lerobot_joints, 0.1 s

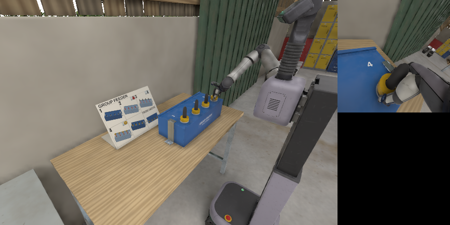R joints 132 44 28 130 56 72 -15, 465 -213 176, 35 14 -93, 34 -94 -1, 58, tips 13 4 105, 20 74 105, 5 75 105, -8 34 55. Torso joints 805. Base. Camera -23 900 713, 56 -66 -50, -76 -65 0
{"j1.pos": 132.4, "j2.pos": 44.1, "j3.pos": 27.8, "j4.pos": 129.5, "j5.pos": 56.2, "j6.pos": 72.1, "j7.pos": -15.1, "grip.pos": 72, "thumb_x.pos": 12.8, "thumb_y.pos": 3.6, "thumb_z.pos": 104.8, "index_x.pos": 20.3, "index_y.pos": 74.4, "index_z.pos": 105.4, "middle_x.pos": 5.5, "middle_y.pos": 74.5, "middle_z.pos": 105.0, "ring_x.pos": -8.5, "ring_y.pos": 33.9, "ring_z.pos": 55.4, "t1.pos": 805.3, "forward.pos": 0.0, "left.pos": 0.0, "turn_left.pos": 0.0}

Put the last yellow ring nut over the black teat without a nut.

{"j1.pos": 144.7, "j2.pos": 57.3, "j3.pos": 13.1, "j4.pos": 132.2, "j5.pos": 39.2, "j6.pos": 48.3, "j7.pos": -43.9, "grip.pos": 72, "thumb_x.pos": 12.8, "thumb_y.pos": 3.9, "thumb_z.pos": 104.8, "index_x.pos": 20.8, "index_y.pos": 74.0, "index_z.pos": 105.4, "middle_x.pos": 5.4, "middle_y.pos": 74.7, "middle_z.pos": 105.0, "ring_x.pos": -8.5, "ring_y.pos": 34.0, "ring_z.pos": 54.9, "t1.pos": 804.3, "forward.pos": 0.0, "left.pos": 0.1, "turn_left.pos": 0.0}
